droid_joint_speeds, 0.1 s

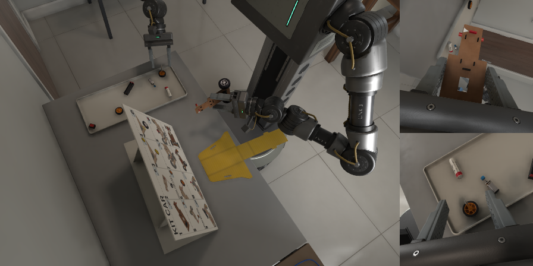R joints 51 68 -86 125 -24 -15 -118, 412 -230 66, 34 62 -71, 87 -48 -1, 57. L joints 14 46 -72 132 13 -24 -63, 366 54 111, 57 -78 -26, 16 -20 97, 59. Torso joints 767. Base. Camera 801 436 1032, -31 -31 -90, -79 61 6

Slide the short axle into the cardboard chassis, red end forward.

[-0.01, 0.03, 0.00, 0.01, 0.02, 0.01, -0.02, 0.48, -0.03, -0.01, 0.00, 0.02, 0.02, 0.00, -0.01, 0.49, 0.000, 0.000, 0.000, 0.00]
